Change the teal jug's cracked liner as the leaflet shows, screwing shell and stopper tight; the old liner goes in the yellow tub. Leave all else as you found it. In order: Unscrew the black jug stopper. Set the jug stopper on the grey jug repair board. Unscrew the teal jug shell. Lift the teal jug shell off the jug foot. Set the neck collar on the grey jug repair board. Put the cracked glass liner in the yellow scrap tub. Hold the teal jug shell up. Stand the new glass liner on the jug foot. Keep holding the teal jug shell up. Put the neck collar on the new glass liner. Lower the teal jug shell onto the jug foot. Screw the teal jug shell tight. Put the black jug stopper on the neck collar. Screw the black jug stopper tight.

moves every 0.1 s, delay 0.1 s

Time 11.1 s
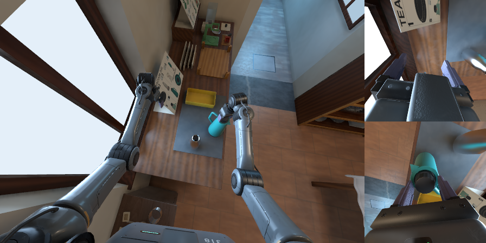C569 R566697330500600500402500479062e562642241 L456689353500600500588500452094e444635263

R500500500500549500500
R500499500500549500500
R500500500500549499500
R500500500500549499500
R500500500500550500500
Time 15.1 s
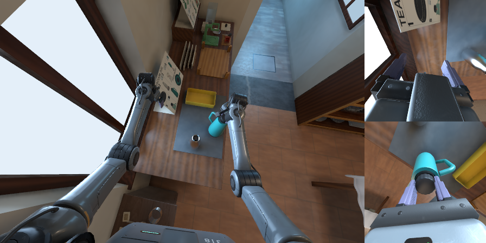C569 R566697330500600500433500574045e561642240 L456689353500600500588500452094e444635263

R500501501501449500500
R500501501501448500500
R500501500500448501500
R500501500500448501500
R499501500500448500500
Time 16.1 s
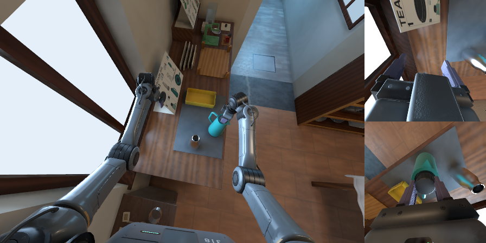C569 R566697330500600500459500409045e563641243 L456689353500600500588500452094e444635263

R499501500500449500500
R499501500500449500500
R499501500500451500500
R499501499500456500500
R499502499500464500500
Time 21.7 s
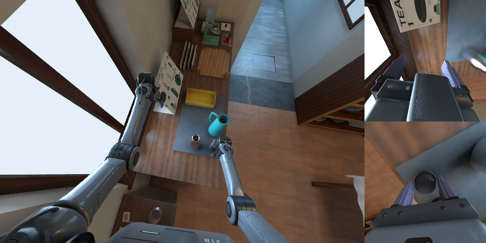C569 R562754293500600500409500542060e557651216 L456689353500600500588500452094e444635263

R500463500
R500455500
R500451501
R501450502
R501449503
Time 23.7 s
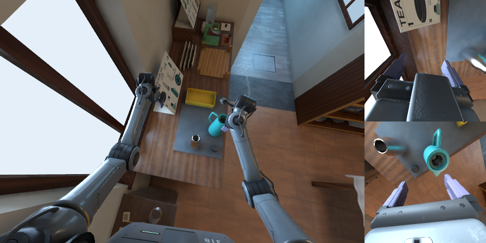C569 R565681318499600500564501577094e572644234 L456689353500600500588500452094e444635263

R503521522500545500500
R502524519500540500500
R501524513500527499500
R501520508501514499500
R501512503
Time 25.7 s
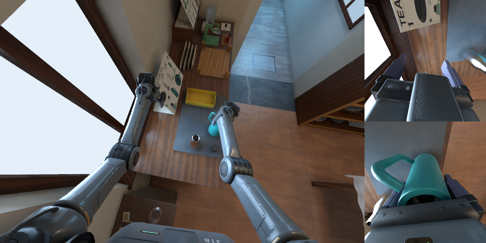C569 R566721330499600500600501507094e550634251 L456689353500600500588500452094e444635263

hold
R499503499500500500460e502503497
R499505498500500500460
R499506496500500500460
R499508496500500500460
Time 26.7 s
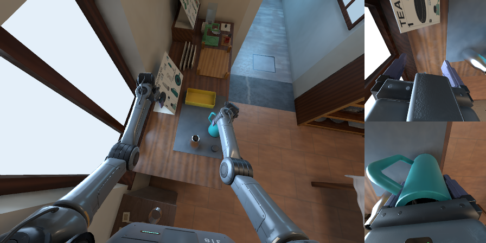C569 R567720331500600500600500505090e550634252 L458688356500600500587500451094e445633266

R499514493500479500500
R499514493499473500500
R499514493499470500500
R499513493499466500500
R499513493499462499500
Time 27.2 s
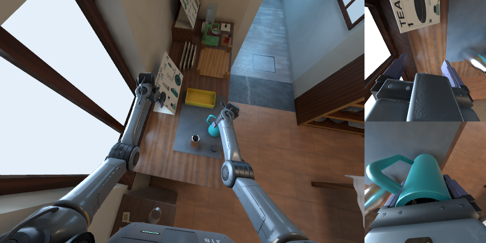C569 R568720331500600501592500538090e552636249 L458688356500600500587500451094e445633266

R499512494499458499500
R499512494500454499500
R499511494500450500500
R499511494500449499500
R499510494500449499500
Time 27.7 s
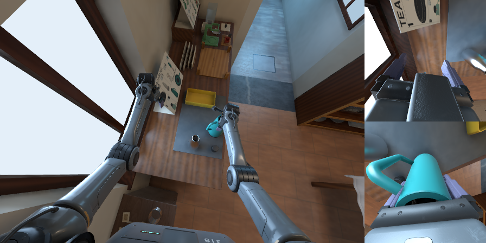C569 R568720331499600500534500594090e558639245 L458688356500600500587500451094e445633266

R499510495500448500500
R499509495500448500500e517499499
R499509495500449500500
R499508495500449500500
R499508495500448500500
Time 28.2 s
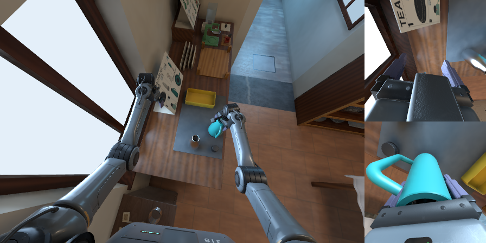C569 R568720331500600500442500581090e566638245 L458688355500600500587500451094e445633266

R499507495499448500500
R499507496499449500500
R499506496499449500500
R499506496499449500500
R499506496499448500500
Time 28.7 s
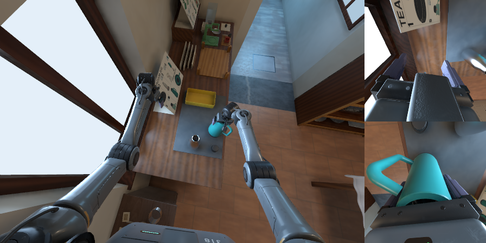C569 R566721330500600501400500496090e573636249 L456689353500600500588500452094e444635263

R500505496500448500500
R500505496500448500500
R500504497500449499500
R500504497500449499500
R500504497500449499500
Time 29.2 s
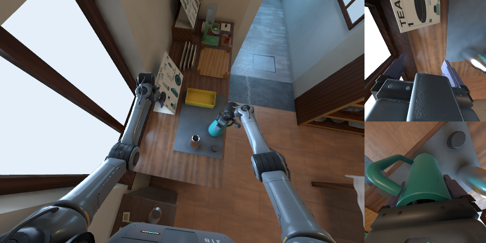C569 R567720331499600500447500415090e578627257 L458688355500600500587500451094e445633266

R500504497500448499500
R500504497500448499500
R500504497500449499500
R500504498500451500500
R500504498500456500500
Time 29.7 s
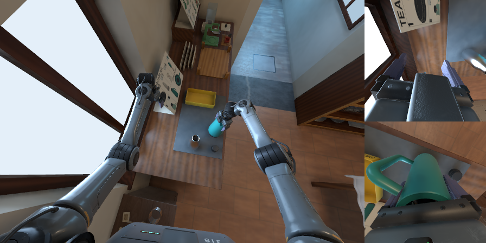C569 R567720331500600500541500409090e579620262 L458688355500600500587500451094e445633266

R500503498500464500500
R500502499501479500500
R500502499501492500510
R500501499500498500500
hold
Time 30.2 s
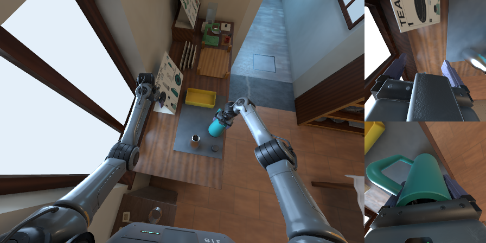C569 R566721330500600500582500442090e579619263 L456689353500600500588500452094e444635263

hold
hold
hold
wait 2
R501485500
R501468501
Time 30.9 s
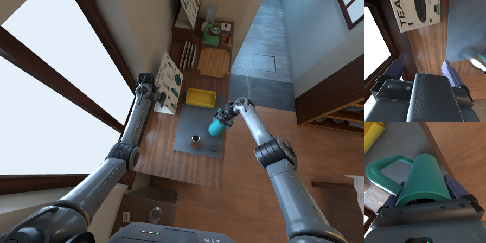C569 R566720330500600500582500443094e579619263 L456689353500600500588500452094e444635263

R501457502
R499455500
R499462499500501500500
R500473500500505500500
R500486501499524500500
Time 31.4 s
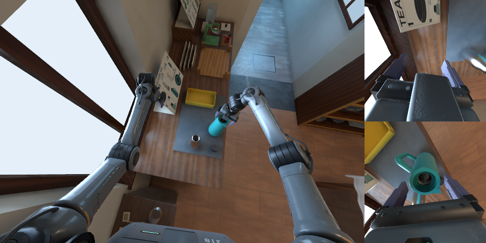C569 R566700330500600501581500442094e589617261 L456689353500600500588500452094e444635263

R500495502499545500500
R499499503500553500500
R500501503500555500500
R501501504500555500500
R500500504500555500500
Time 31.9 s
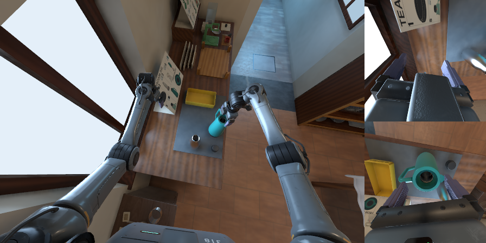C569 R566697331500600500506500400094e587618262 L456689353500600500588500452094e444635263

R500500504500555500500
R500500504500555500500e490507498
R500500503500555500500
R500501501500555500500
R500500501500555500500
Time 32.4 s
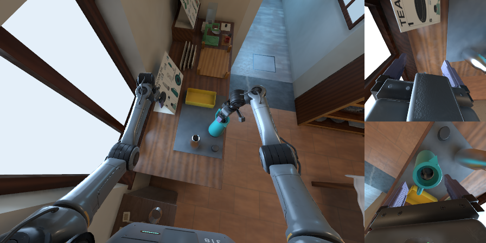C569 R566697333500600500421500438094e582621261 L456690353500600500588500452094e444635263

R500500500500555500500
R499500499500554500500e488515491
R499500498501554500500e477525483
R499501496500555500500e471529477
R500501494499555500500
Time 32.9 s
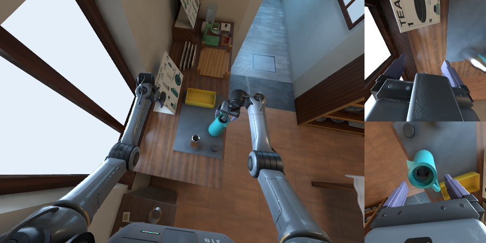C569 R566696333499600500412499548094e574629256 L456689353500600500588500452094e444635263

R501500495500555499500
R500500496500555499500
R499501496500555500500
R500500498501554499500
R500500499500554499500
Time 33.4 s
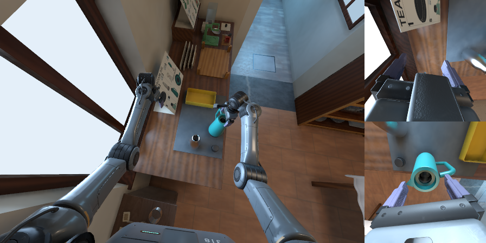C569 R566697330499600499490501599094e564639246 L456690353500600500588500452094e444635263

R499500499500554500500
R500500500501554500500
R500500500501554499500
R500500501500554499500
R500501501500552500500
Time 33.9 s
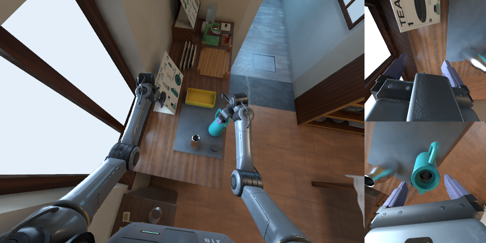C569 R566697330500600500587500549094e561642240 L456690353500600500588500452094e444635263

R500513500500547500500
R500527500500541500500
R500535500500530500500e488495509
R500537500500519499500e485493513
R500533500500509499500e487493512
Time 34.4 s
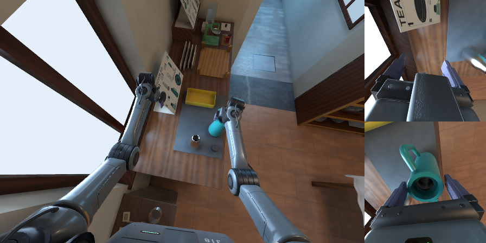C569 R566709330499600500597501475094e558642242 L456690353500600500588500452094e444635263

R500527500e491493510
R500520500e494494508
R500515499e496496505
R500508500
hold
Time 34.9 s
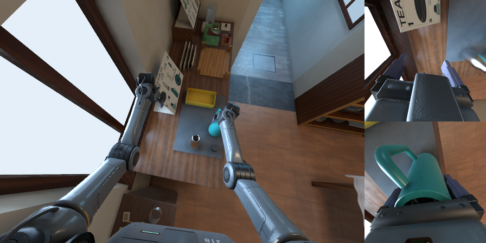C569 R566721330500600500595500470094e553638247 L456689353500600500588500452094e444635263

hold
R499504498500497500460
R499507497500493500460
R499507496500482500460e499501499
R499507496500470500460e503503497
R499507496499459500490e509506493
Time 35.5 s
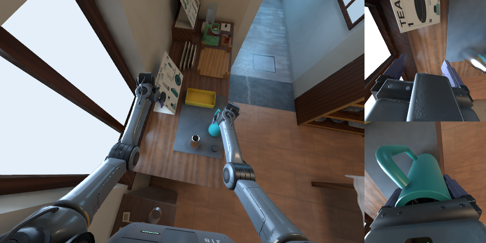C569 R567720331500600501598500482090e553637248 L458688355500600500587500451094e445633266

R499507496499451500490e512507492
R499507496499447500490e513505492
R498507496500446500500
R498507496500447499500
R498507496500447499500
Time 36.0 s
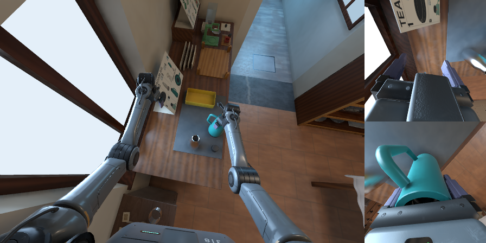C569 R568719331499600500575500566090e559639244 L458688355500600500587500451094e445633266

R498507496500446499500
R498506496500447500500
R498506496500447500500
R498505497500446500500e517494506
R498505497500447500500e517492509
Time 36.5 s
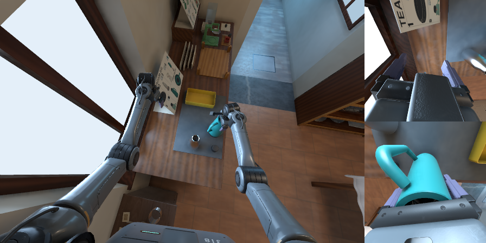C569 R568719331500600500495500600090e566638245 L458688355500600500587500451094e445633266

R498504497500447501500e515490510
R498504496500447501500
R498504496500447500500
R498504496499446500500
R499504496499447500500
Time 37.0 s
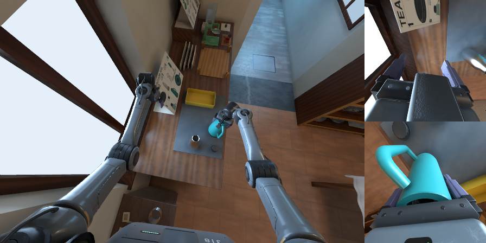C569 R568719331500600501408500540090e574633251 L458688355500600500587500451094e445633266

R499504496499447500500
R499504496499447500500
R499504496499447499500
R499504496499447499500
R500504496499447499500
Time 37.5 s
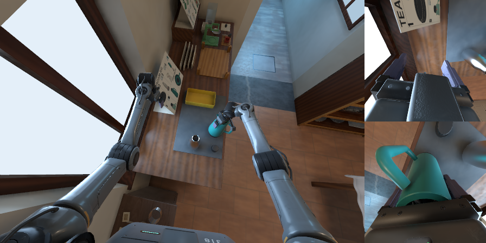C569 R566720330499600501418500443090e579627256 L456690353500600500588500452094e444635263

R500504496500447499500
R500504496500447499500
R500504497500447499500
R500504497500447499500
R500504497500447500500
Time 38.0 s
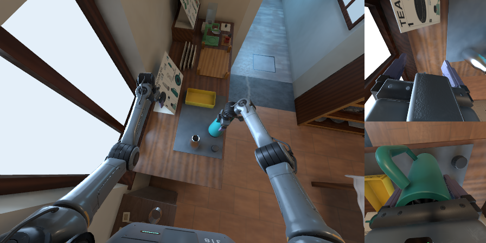C569 R567719331499600500493500400090e580620263 L458688355500600500587500451094e445633266

R500504497500447500500
R500504497500447500500
R500504497500447500500
R500504498500447500500
R500504498500447500500
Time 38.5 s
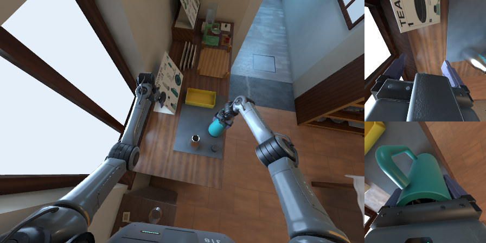C569 R566720330500600500587500450090e579616265 L456690353500600500588500452094e444635263

R500504498501447500500
R499504498501447500500
R499504498500448500500
R499504498500454500500
R499504497500463500500
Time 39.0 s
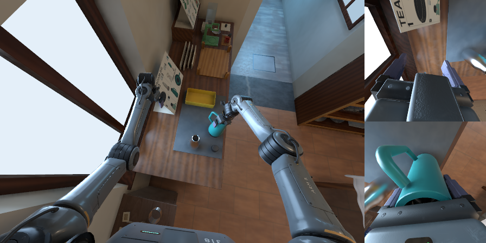C569 R566720330500600500589500546090e580613268 L456690353500600500588500452094e444635263

R499504497500478500500
hold
hold
R500499498
R500494499
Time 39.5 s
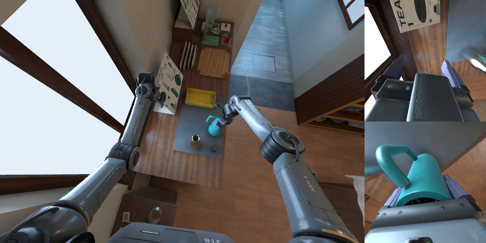C569 R566720330499600500568500573090e580611269 L456689353500600500588500452094e444635263

R501487501
R500484501
R500489501
hold
hold
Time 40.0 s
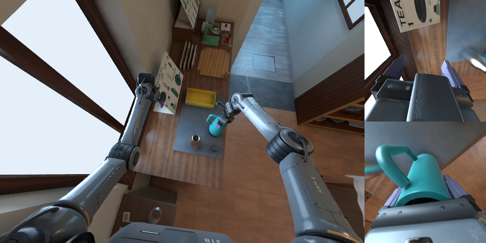C569 R566715330500600500568500574090e585609268 L456689353500600500588500452094e444635263

hold
R500487500
R500472500
R501459501
R500452500
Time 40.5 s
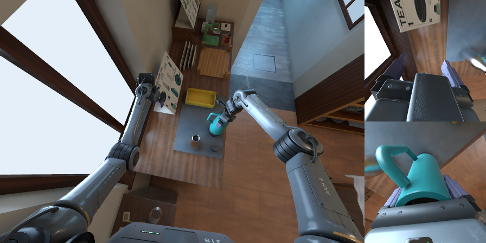C569 R566709330500600500568500574090e589607268 L456690353500600500588500452094e444635263

R500449500
R500448501e516469506
R500448501e514460508
R500448500e512456508
R500449500e509455507
